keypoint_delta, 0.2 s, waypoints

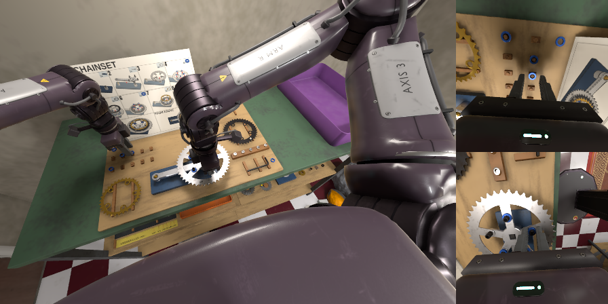R -60 455 244, 0 100 0, 33 0 -94, 16. L -393 493 350, 0 100 -1, -33 1 94, 31. Base. Camera 1387, 0 83 56, 100 0 0

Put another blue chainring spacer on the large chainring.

R500499500494501514504501486 L501513501499499500499499500 B500500500
